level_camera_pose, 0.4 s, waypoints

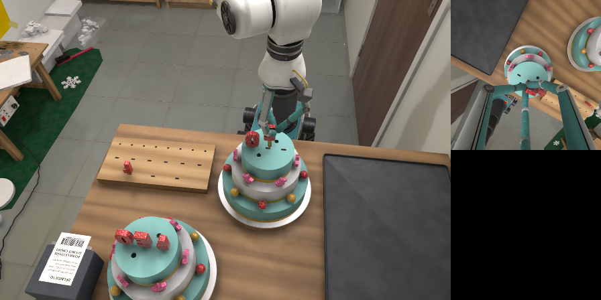R 85 557 481, 0 100 0, -99 0 14, 4, tips 0 -5 197, 9 3 198, -9 4 198. Base. Camera 1638, -3 79 61, 100 4 0
R521639370500600500401500514004t500500500i500500500m500500500 B500500500

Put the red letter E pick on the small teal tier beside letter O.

R521641371500600500401499514000t500502499i493498497m507497497
